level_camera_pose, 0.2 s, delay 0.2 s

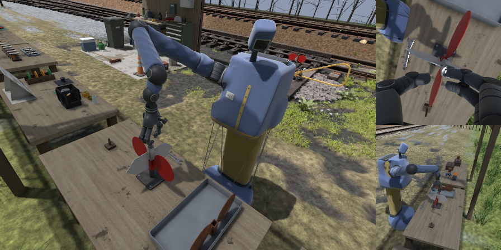R -146 669 825, 0 100 0, -44 -1 -90, 31, tips 0 -27 158, 15 26 160, -15 26 160. Base. Camera 945, 4 56 83, 100 -6 0
R463667456500600500456499410031t500500500i500500500m500500500 B500500500

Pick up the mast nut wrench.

R469664469499600500534500406031t500499500i500500501
